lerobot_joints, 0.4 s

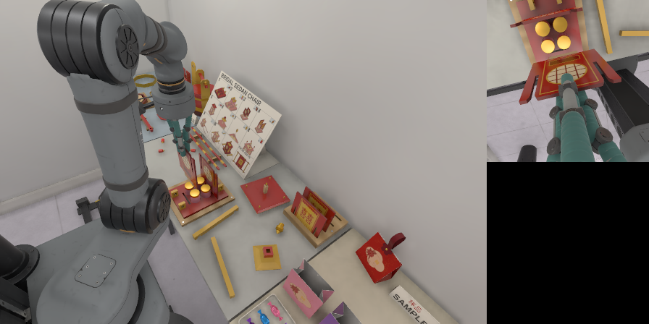R joints -37 -10 1 117 -21 73 -2, 368 284 1013, 1 -1 -100, 48 -88 1, 10. Torso joints 720. Base. Camera 165 -252 1505, 45 56 -70, 80 -59 5
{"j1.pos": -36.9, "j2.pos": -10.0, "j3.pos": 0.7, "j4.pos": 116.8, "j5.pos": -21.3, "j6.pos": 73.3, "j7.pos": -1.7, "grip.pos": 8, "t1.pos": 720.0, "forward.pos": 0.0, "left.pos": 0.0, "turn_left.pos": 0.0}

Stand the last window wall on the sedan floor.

{"j1.pos": -39.5, "j2.pos": -9.5, "j3.pos": 8.3, "j4.pos": 128.6, "j5.pos": -13.2, "j6.pos": 50.1, "j7.pos": 7.5, "grip.pos": 6, "t1.pos": 720.1, "forward.pos": -0.1, "left.pos": 0.1, "turn_left.pos": 0.0}
